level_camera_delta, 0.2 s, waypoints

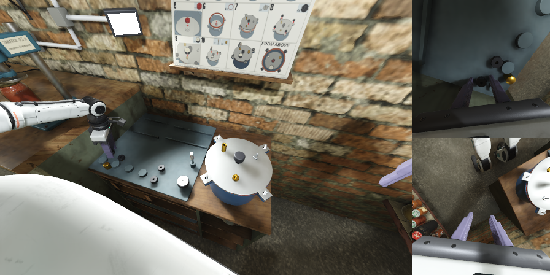R 412 280 115, 0 100 0, -57 0 82, 50. L -468 539 423, -20 98 -4, 24 1 -97, 47. Base. Head 25 46. Camera 567, 0 72 69, 100 0 0

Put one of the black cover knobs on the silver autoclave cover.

R500500500 L497500500500500500469 B500500500
